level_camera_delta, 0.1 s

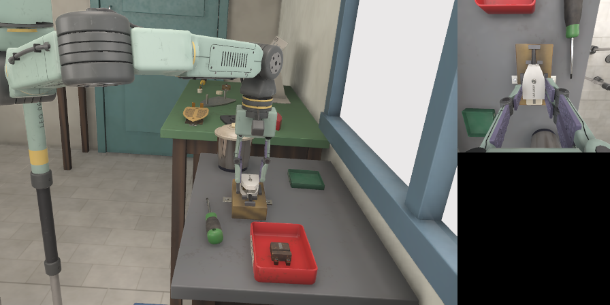R 71 343 809, 0 100 0, -100 0 1, 40. Base. Camera 1123, 2 35 94, 100 -6 0

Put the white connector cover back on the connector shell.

R500504499500500500495 B500500500
